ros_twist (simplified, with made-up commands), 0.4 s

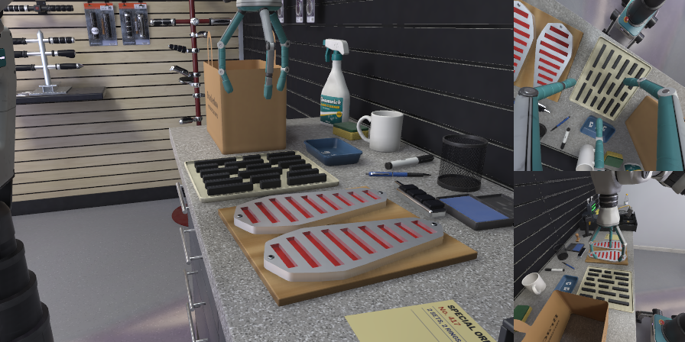R 558 6 200, -1 0 -100, -12 99 0, 107, tips 0 -59 200, 52 30 200, -52 30 200. Base. Camera 433 -833 323, 13 94 -33, 99 -14 -1

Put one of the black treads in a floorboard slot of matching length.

twist: {linear: {x: 0.008, y: 0.001, z: -0.029}, angular: {x: 0.00, y: 0.00, z: 0.02}}
gripper: {position: 0.072}
thumb: {thumb_x: 0.000, thumb_y: 0.039, thumb_z: 0.000}
index: {index_x: -0.031, index_y: -0.020, index_z: 0.000}
middle: {middle_x: 0.031, middle_y: -0.018, middle_z: 0.000}
cmd_vel: {linear: {x: 0.000, y: 0.000}, angular: {z: 0.000}}
